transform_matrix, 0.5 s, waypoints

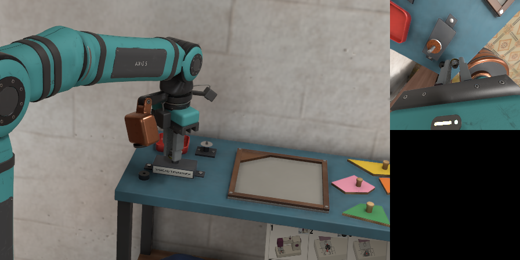R 486 -373 81, 0 0 -100, -86 -50 0, 19. Camera -778 -137 787, 87 -20 -45, -18 -98 7
matrix: 0.503 -0.864 0.004 0.486 -0.864 -0.503 -0.002 -0.373 0.004 -0.003 -1.000 0.081; gripper: 0.019

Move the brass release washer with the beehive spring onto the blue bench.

matrix: 0.503 -0.864 0.000 0.472 -0.864 -0.503 -0.001 -0.369 0.001 0.001 -1.000 0.016; gripper: 0.000
